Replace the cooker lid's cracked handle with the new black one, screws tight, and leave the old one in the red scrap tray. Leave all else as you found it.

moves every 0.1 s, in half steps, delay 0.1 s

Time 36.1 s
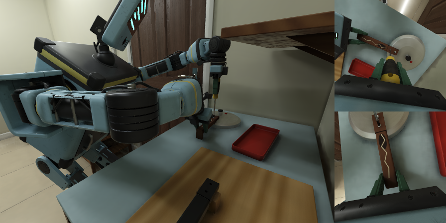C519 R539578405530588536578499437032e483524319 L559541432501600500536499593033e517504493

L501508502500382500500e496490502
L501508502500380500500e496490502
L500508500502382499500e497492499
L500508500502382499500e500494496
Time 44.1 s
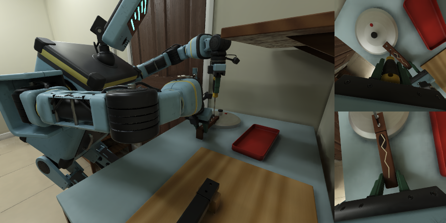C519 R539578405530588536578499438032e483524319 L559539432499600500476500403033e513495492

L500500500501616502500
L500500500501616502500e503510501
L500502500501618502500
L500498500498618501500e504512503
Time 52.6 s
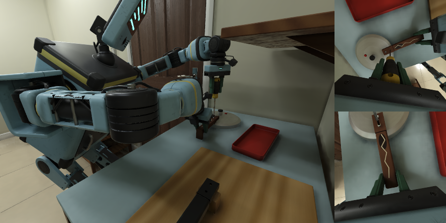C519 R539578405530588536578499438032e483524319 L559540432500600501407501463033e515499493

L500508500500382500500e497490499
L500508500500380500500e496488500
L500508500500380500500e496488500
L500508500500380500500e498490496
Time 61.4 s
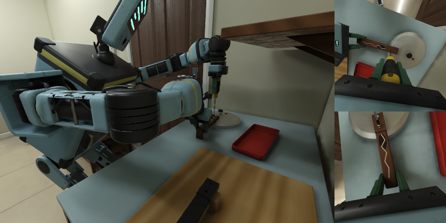C519 R539578405530588536578499438032e483524319 L559540432501600500558500582033e517507493

hold
hold
L501508502500450500500e500496500
L501508502500402500500e498492501
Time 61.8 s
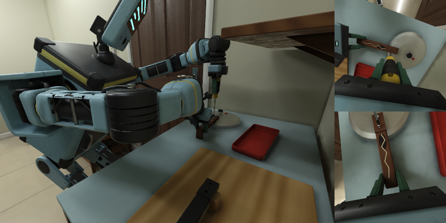C519 R539578405530588536578499438032e483524319 L559540432501600500558499581033e517507493

L501508502500382500500e498492501
L500508500500380500500e499490498
L500508500502380499500e499494498
L500508500500380500500e498496501
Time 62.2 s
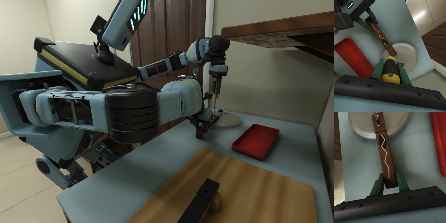C519 R539578405530588536578499438032e483524319 L559540432501600500482500598033e516504493

L501508502500380500500e499492498
L500508500500380500500e499494498
L500508500500380500500e499494498
L500510500500380500500e498496501
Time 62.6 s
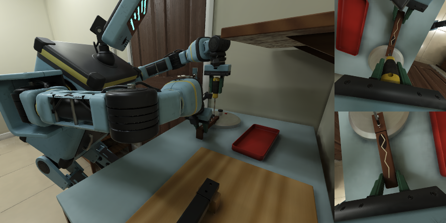C519 R539578405530588536578499438032e483524319 L559540432501600501413500549033e516502493

L500510500500380500500e497490499
L500510500500380500500
L502510499500380500500
L502510499500380500500e497492499
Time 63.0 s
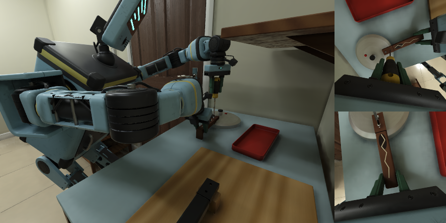C519 R539578405530588536578499438032e483524319 L559540432500600501407501463033e515500493

L500510500500380500500e497488499
L500510500500380500500e496490502
L500510500500380500500e496492502
L500510500500380500500e496492502
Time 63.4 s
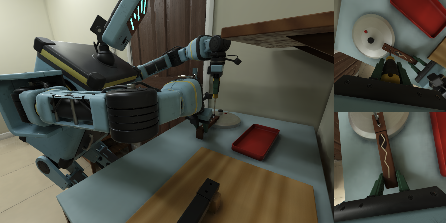C519 R539578405530588536578499438032e483524319 L559540432500600501470500405033e514497492

L500510500500382500500e496492502
L500510500500382500500e497490499
L500510500502380499500e494488501
L500508500502388499500e495488498
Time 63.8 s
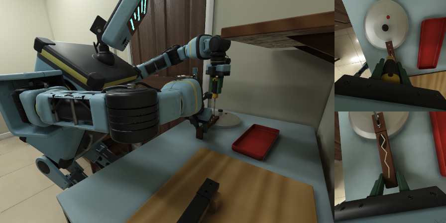C519 R539578405530588536578499438032e483524319 L559540432500600500554500416033e513495492

L501500502500428500500e496490500
L501492502500480500500
L501492502500544500500
L500494500500592500500
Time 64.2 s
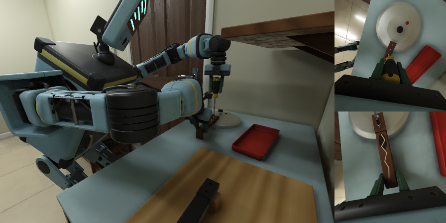C519 R539578405530588536578500438032e483524319 L559539432500600500588500453033e512493492

L500500500501612502500e504512500
L500500500501616502500
L500500500501618502500
L500500500499618503500e504512500
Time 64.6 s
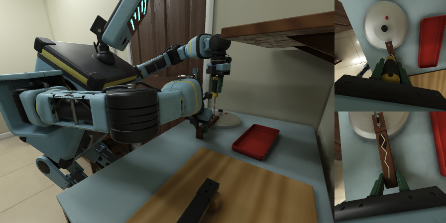C519 R539578405530588536578499438032e483524319 L559539432500600500531501405033e514495492

L500500500499616503500
L500498500500616500500e503508501
L501500502500618500500
L500500500501618502500
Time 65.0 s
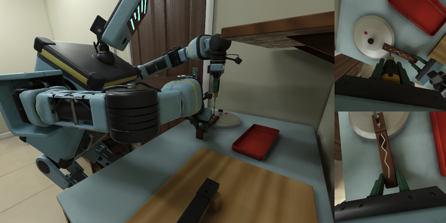C519 R539578405530588536578499438032e483524319 L559539432499600501446500416033e515498492

L500500500501618502500e504508496
L499498498499618503500
L500498500498616501500e503506501
L500500500500616500500
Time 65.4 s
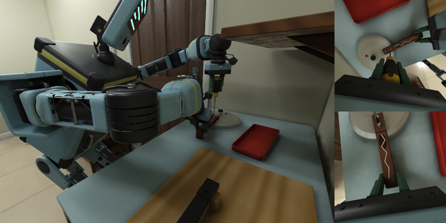C519 R539578405530588536578499438032e483524319 L559539432499600501401500489033e516501492

L500500500500618500500
L500500500501618502500e501508502
L500500500499618503500
L499498498498618501500e500506504
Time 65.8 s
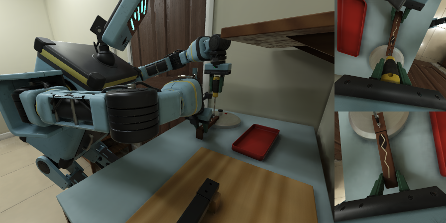C519 R539578405530588536578500438032e483524319 L559539432500600501429499570033e516503492

L500500500500616500500
L500500500500616500500
L500502500501618502500e501508502
L500502500499610503500
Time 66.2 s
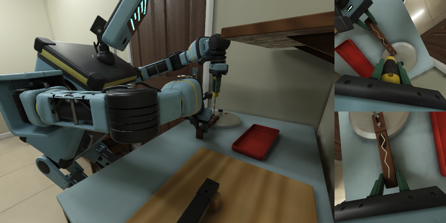C519 R539578405530588536578500438032e483524319 L559539432501600501509499600033e517505492

L500508500498568501500
L500516500500524500500
L500512500
hold
